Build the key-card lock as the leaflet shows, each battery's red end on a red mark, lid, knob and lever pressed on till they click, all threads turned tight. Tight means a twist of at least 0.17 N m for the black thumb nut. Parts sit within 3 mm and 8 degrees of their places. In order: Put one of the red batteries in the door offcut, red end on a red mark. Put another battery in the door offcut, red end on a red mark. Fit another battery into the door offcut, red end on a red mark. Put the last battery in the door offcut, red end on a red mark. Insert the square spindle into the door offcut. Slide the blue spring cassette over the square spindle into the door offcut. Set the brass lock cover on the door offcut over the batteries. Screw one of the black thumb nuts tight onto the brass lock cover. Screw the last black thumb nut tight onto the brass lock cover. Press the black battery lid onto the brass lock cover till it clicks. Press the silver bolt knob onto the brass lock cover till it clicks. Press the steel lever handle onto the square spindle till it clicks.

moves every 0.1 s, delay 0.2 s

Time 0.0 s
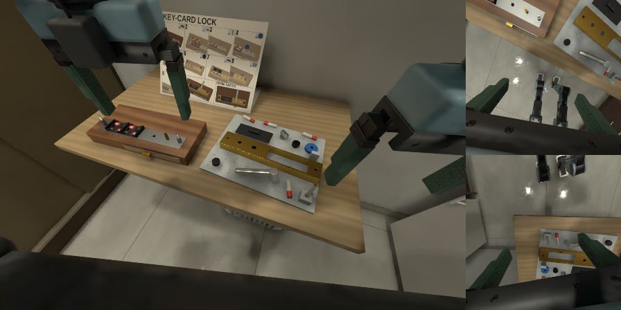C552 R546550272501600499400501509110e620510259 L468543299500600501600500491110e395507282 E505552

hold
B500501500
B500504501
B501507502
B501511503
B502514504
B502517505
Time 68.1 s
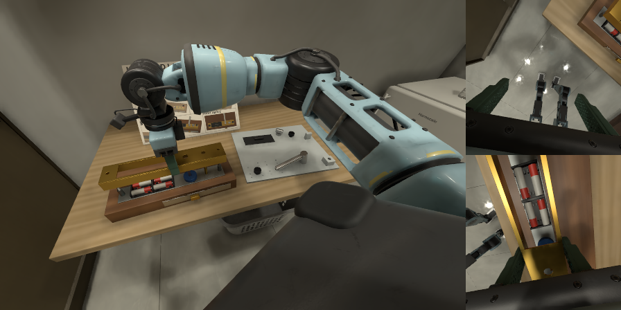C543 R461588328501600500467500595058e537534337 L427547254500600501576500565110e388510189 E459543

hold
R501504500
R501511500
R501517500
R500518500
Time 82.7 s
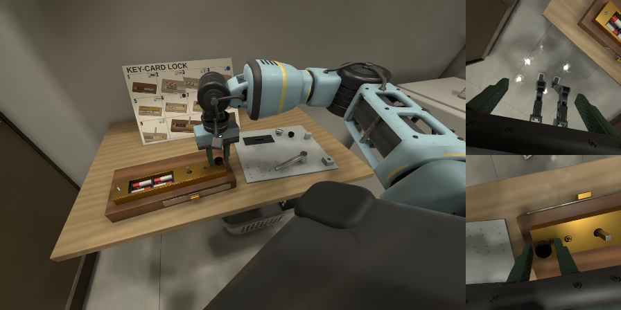C543 R490596338500600499409500458036e567541340 L427547254500600501576500565110e388510189 E460543

R500500500501446500500
R500500500500453500479
R500500500500491500500
R500500500500533500500e499498500
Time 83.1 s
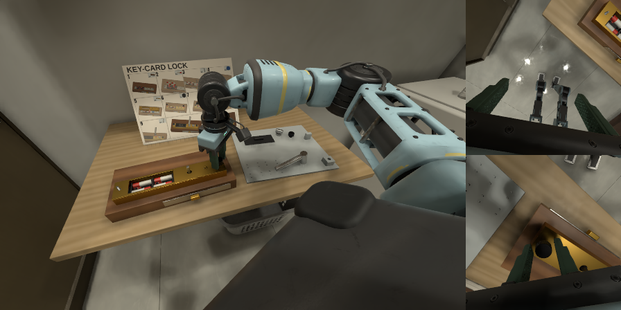C543 R490596338500600500469500405036e567541340 L427547254500600501576500565110e388510189 E460543

R500500501500552500500
R500500501500554500500
R500500500500554500500e500498500
R500500500500555500500
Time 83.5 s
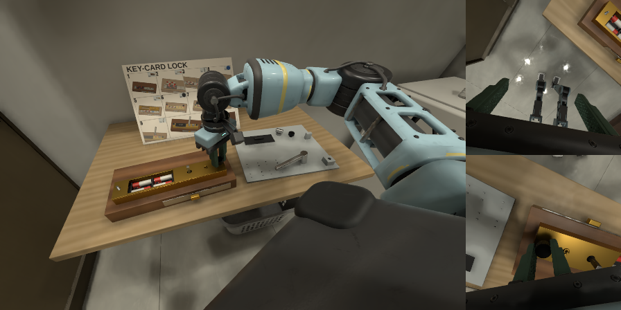C543 R490596338500600500430500428023e567540340 L427546254500600501576500565110e388510189 E460543

R500500500500555500500e500496500
R500500500500555500500
R500500500500555500500
R500500500500554500500
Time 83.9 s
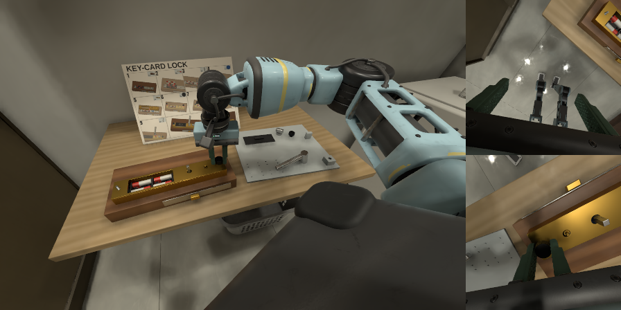C543 R490595337501600500400501503023e567539340 L427546254500600501576500565110e388510189 E460543

R500500500500554501500e501495500
R500500500500555501500
R500500501500555500500
R500500501500555500500
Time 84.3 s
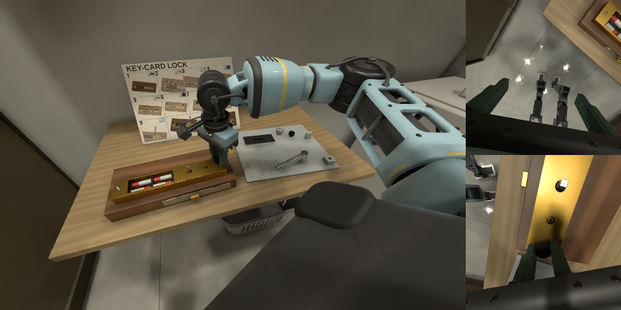C543 R491596338501600500434500575023e567538340 L427546254500600501576500565110e388510189 E460543

R500500501500555501500e500497500
R500500501500554500500
R500500501500554500500
R500500501500555500500
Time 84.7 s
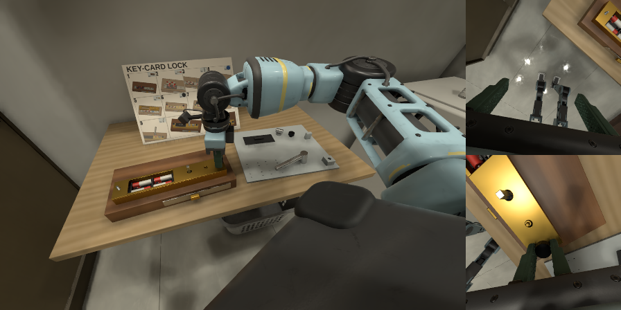C543 R490596338501600500512500599023e567538340 L427546254500600501576500565110e388510190 E460543

R500500501500555500500e500497501
R500500501500555500500
R500500501500555500500
R500500501500555500500e500496500 Le501500500
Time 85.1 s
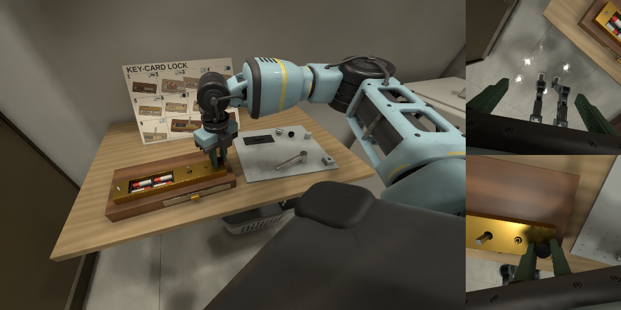C543 R490597338501600500581500559023e567538340 L427547254500600501576500565110e388510190 E460543

R500500501500554500500
R500499501501554500500
R500499501501555500500
R500499501500555500500e500495499
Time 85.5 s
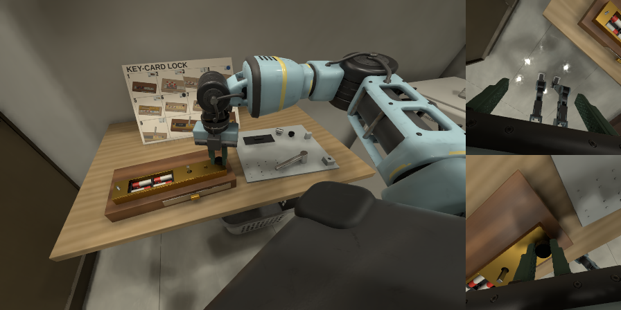C543 R490596338501600499598499481023e567536340 L427546254500600501576500565110e388510189 E460543

R500499501500555500500
R500499501500551500500
R500499501500532500500
hold
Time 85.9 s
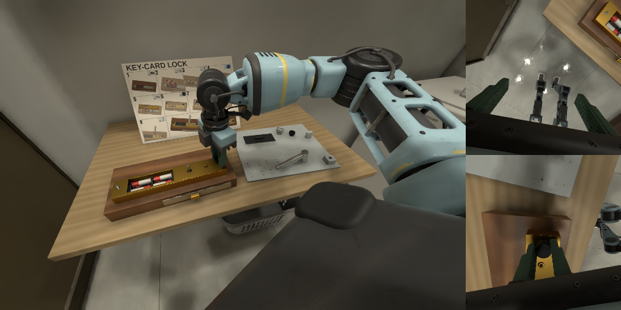C543 R491595337501600499552499415023e567534339 L428545253500600501576500565110e389509189 E460543

hold
hold
R500499501500477500513
R500499501500454500500
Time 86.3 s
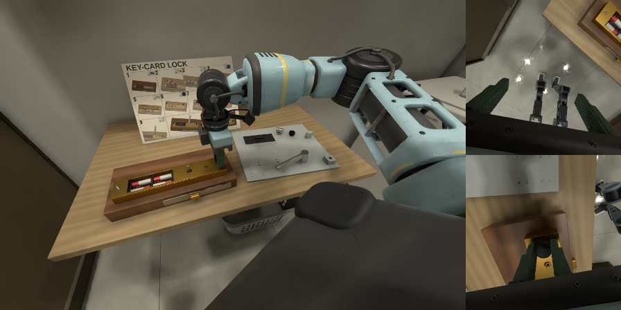C543 R491595337501600499535499406023e567534339 L428545253500600501576500565110e389509189 E460543

R500500500500445500500
R500501500500445500500e500501500
R500500500500445500500
R500500500500446500500
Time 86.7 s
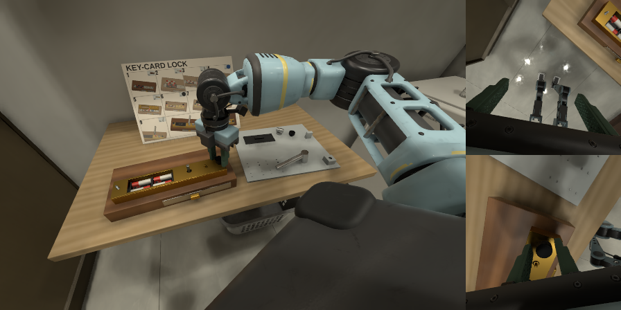C543 R491595337501600499585499447036e567535339 L428545253500600501576500565110e389509189 E460543

R501500500500446500500e501501500
R500500500500445500500
R500500499500445500500
R500501499500446500500
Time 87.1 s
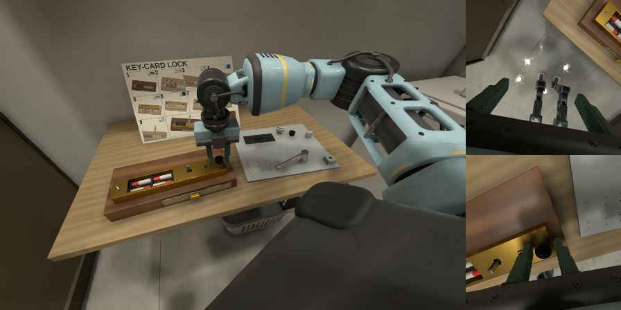C543 R491594338501600500596499526036e567536339 L428545253500600501576500565110e389509189 E460543

R500500500500446500500e501501500
R500500501500445500500
R500500500500445500500
R500500500500446500500e501501501
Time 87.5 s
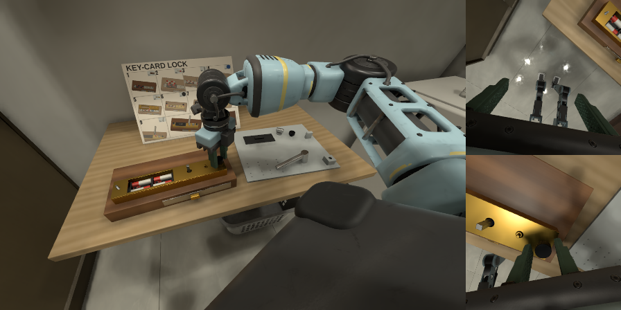C543 R491595337501600500546500589036e567537340 L428545254500600501576500565110e389509189 E460543

R500500500500446501500
R500500500500445500500
R500500500500445500500e500499501
R499500500500446500500
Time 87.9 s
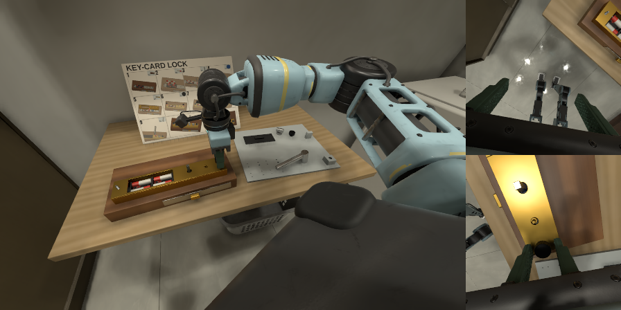C543 R491595338500600500466500594036e567538340 L428545253500600501576500565110e389509189 E460543

R500500500500446500500
R500500500500445500500
R500500500500445500500e500499500
R500500500500445500500
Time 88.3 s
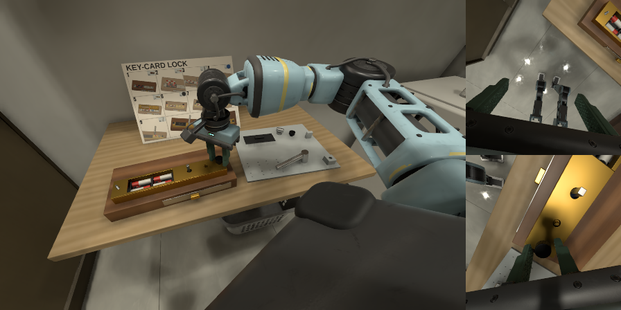C543 R491595337500600500408501538036e567539340 L428545253500600501576500565110e389509189 E460543

R500500500500446500500
R501501500500446500500
R500500500500445500500
R500499500501445500500e499499500
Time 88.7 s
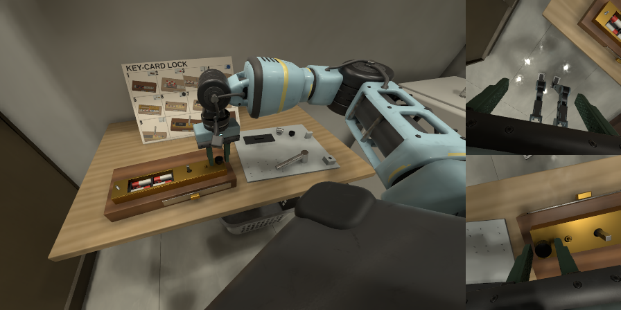C543 R491595338500600499409500458036e567540340 L428545254500600501576500565110e389509189 E460543

R500500500501446500500
R500500500500453500479
R500500500500491499500
R500500500500532500500e499498500
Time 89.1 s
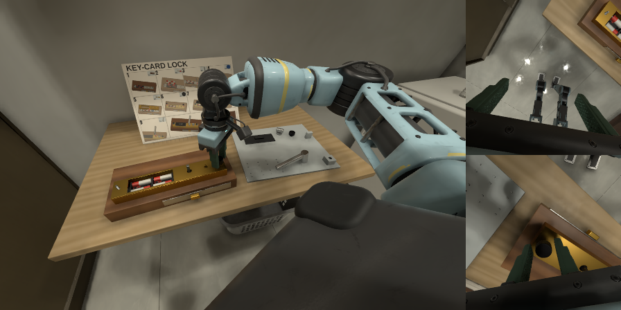C543 R491595337500600500469500405036e567540340 L428545253500600501576500565110e389509189 E460543

R500500501500551500500
R500500501500555500500
R500500501500555500500e500496500
R500500501500555500500
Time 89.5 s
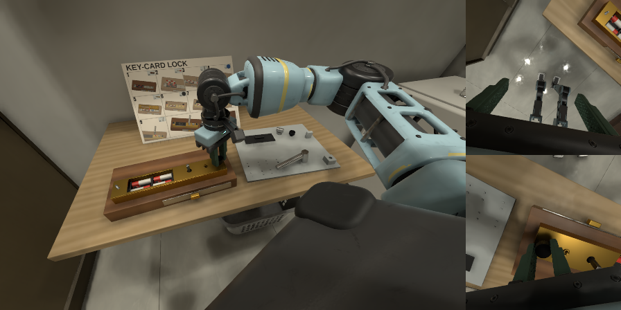C543 R491594337501600500431500428023e567540340 L428545253500600501576500565110e389509189 E460543

R500500501500555500500
R500500501500555500500
R500500501500555500500e500495500
R500500501500555500500
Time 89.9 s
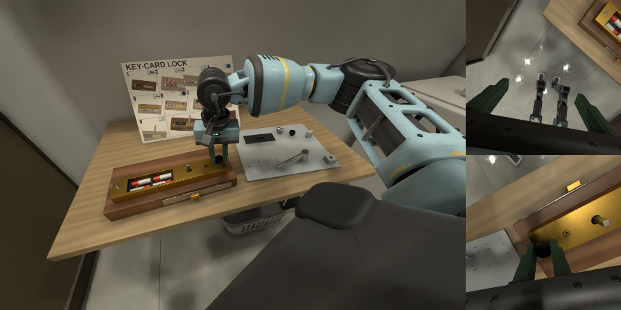C543 R491594337501600499400501503023e567539340 L428544253500600501576500565110e389509189 E460543

R500500501500555500500
R500500501500555500500
R500500501500554500500e500497500
R500500501500554500500
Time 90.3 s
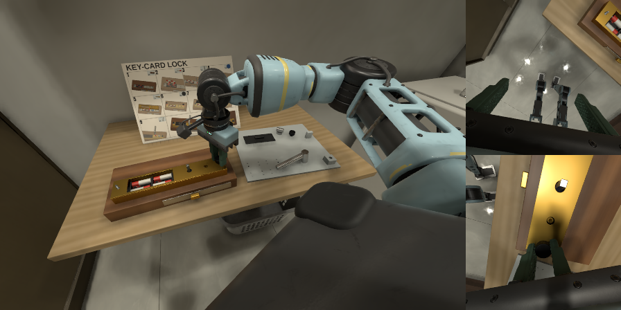C543 R491594337501600500435501576023e567538340 L428545253500600501576500565110e389509189 E460543

R500500501500555500500
R500500501500555500500e500498501
R500500501500555500500
R500500501500555500500
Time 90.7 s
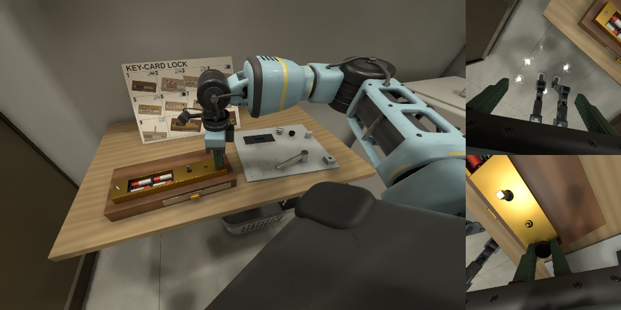C543 R491595337501600500511500599023e567538340 L428545253500600501576500565110e389509189 E460543

R500500501500555500500e500496500 Le500501500
R500499501500554500500
R500499501500554500500
R500499501500555500500e500495499
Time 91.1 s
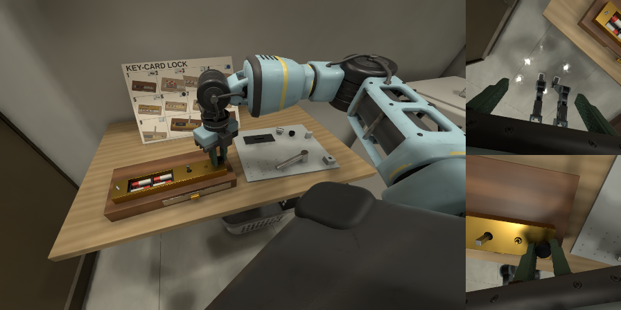C543 R491595337501600500581500559023e567537340 L428545253500600501576500565110e389509189 E460543

R500499501500555500500
R500499501500555500500
R500499501500555500500
R500499501500555500500
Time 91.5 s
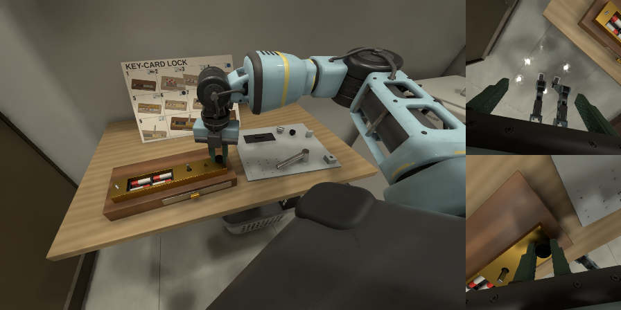C543 R491594337501600500598499480023e567534339 L428544253500600501576500565110e389509189 E460543

R500499501500554500500e500495500
R500499501500551500500
R500499501500532500500
R500499501500511500500
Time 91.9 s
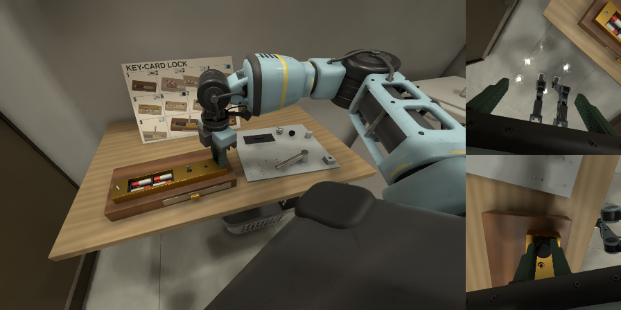C543 R491596338501600500553499415023e567536340 L427546254499600501576500565110e389510189 E460543

hold
hold
R500499501500477500513
R500499501500454500500
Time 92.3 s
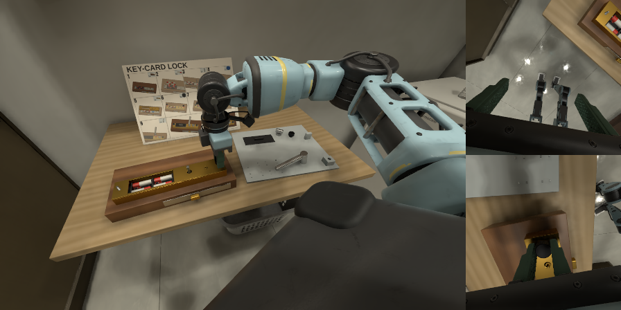C543 R490596338501600500536499407023e567536340 L427547254500600501576500565110e388510189 E460543

R500500500500445500500
R500500500500445500500e499501500
R500500500500446500500
R500500499500445500500
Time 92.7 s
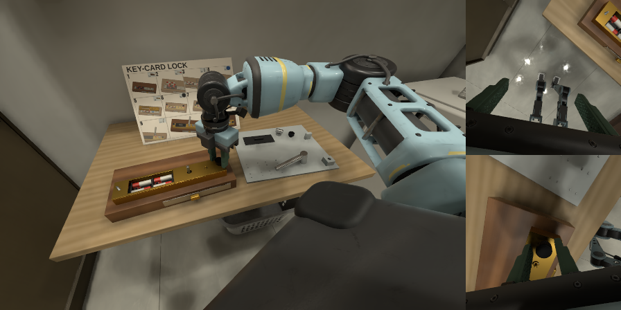C543 R490596338501600500585499447036e567537340 L427547254500600501576500565110e388510189 E460543

R500501499500445500500e500502501
R500500500500446500500
R500500500501446500500
R500500500500445500500e500499501
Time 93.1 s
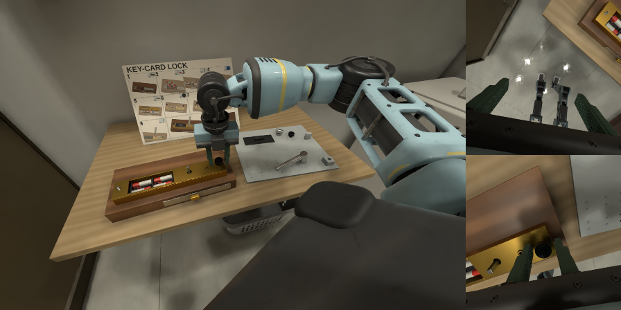C543 R490596338501600499596499527036e567538340 L427547254500600501576500565110e388510189 E460543

R500500500500445500500
R500499500500446500500
R500500500500446500500
R500500500500445500500e500499500
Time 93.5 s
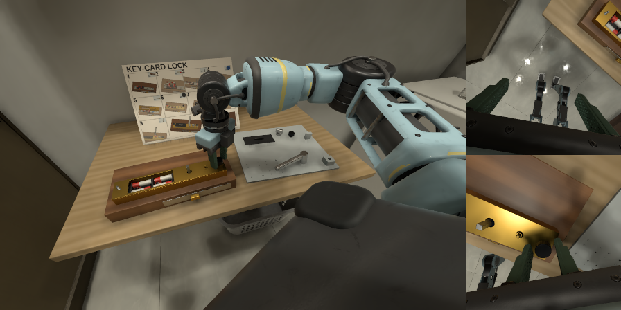C543 R490596338501600500546500589036e567538340 L427546254500600501576500565110e388510189 E460543

R500500500500445500500
R500500500500445500500
R500501500500446500500
R500500500500446500500
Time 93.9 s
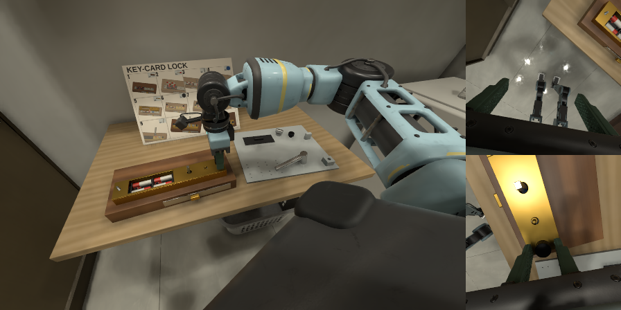C543 R490596338501600500465500594036e567539340 L427547254500600501576500565110e388510189 E460543

R500500500500445500500e500498500
R500500500500445500500
R500500500500446500500
R500500500500446500500
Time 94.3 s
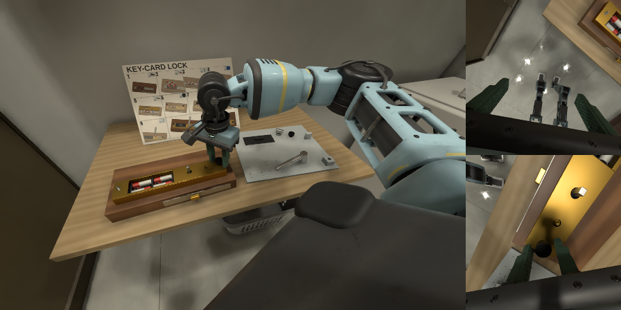C543 R490596338500600500407501538036e567540340 L427547254500600501576500565110e388510189 E460543

R500500501500445500500
R500500500500445500500e499499500
R500500500500446500500
R500500500500446500500
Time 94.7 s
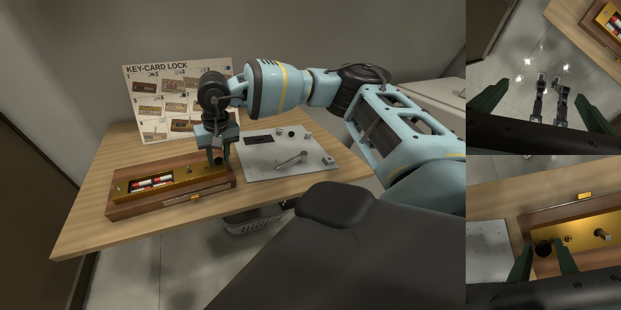C543 R490596338500600499410500457036e567541340 L427546254500600501576500565110e388510189 E460543

R500500500500445500500
R500500500501453500479e499499500
R500500500501491500500
R500500500500532500500
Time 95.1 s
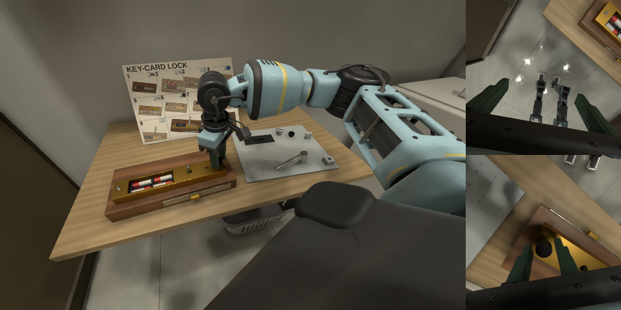C543 R490596338500600499469500405036e567542340 L427546254500600501576500565110e388510189 E460543

R500500501500552500500
R500500501500555500500e500498500
R500500501500555500500
R500500501500555500500e500497500
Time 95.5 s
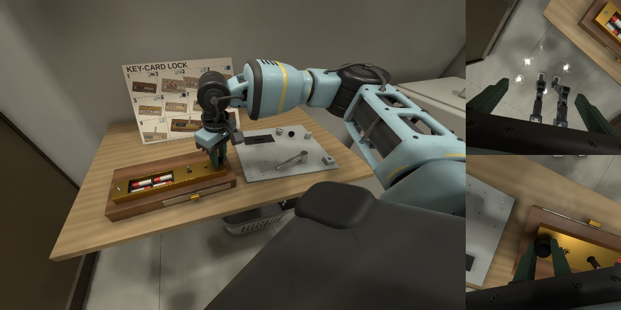C543 R490596338501600500430500428024e567541340 L427546254500600501576500565110e388509189 E460543

R500500501500555500500
R500500501500555500500
R500500501500555500500e500497500
R500499501500554500500
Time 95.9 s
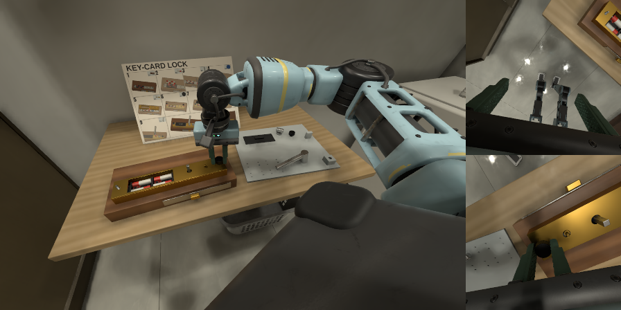C543 R491595337501600500400501503024e567539340 L428545254500600501576500565110e389509189 E460543

R500499501500554500500
R500499501500555500500e500496500
R500499501500555500500
R500499501500555500500
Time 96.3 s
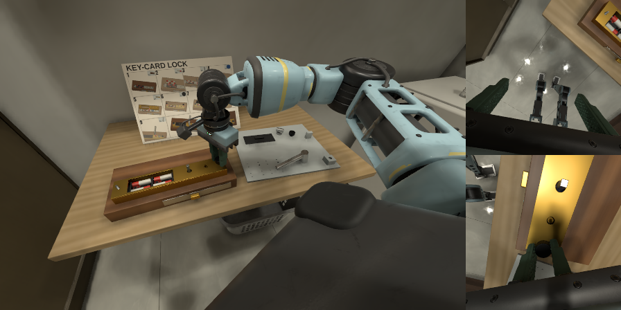C543 R491595337501600500434501575024e567539340 L428545253500600501576500565110e389509189 E460543

R500499501500555500500
R500499501500555500500e500496500
R500499501500555500500
R500499501500555500500
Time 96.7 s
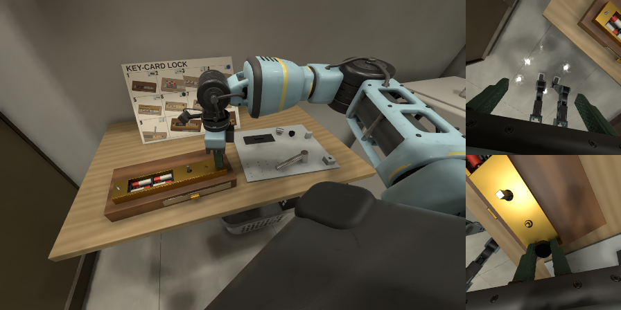C543 R491595337501600500511500599024e567538340 L427546254500600501576500565110e389509189 E460543

R500499501500554500500
R500499501500554500500e500496500
R500499501500555500500
R500499501500555500500
